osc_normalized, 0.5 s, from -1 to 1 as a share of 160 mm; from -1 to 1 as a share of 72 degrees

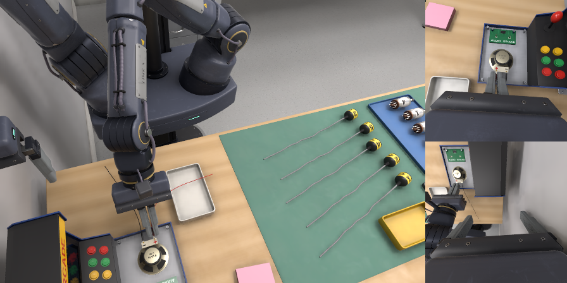R 427 -340 1054, 0 0 -100, 1 -100 0, 108. L 491 -160 836, 57 -4 -82, -8 -100 -1, 3. Camera 718 -158 1465, -51 28 -81, 39 92 6

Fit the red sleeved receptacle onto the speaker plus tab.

[-0.002, 0.001, 0.001, 0.000, 0.000, 0.000, -1.00, 0.031, -0.003, 0.007, 0.000, 0.000, 0.000, 1.00]
